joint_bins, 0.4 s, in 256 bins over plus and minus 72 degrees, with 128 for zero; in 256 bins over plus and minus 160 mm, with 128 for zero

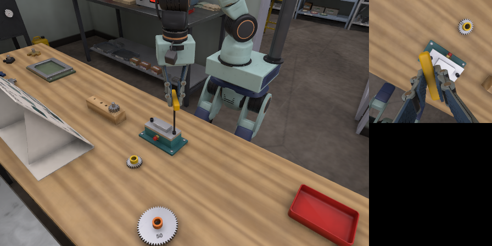R joints 38 31 59 101 -29 65 -19, 501 49 197, 1 0 -100, 75 -66 1, 17. Torso joints 370. Base. Camera 964 439 596, -62 -47 -63, -62 78 3

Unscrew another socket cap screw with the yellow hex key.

138 140 147 128 112 136 51 0 128 128 128 128
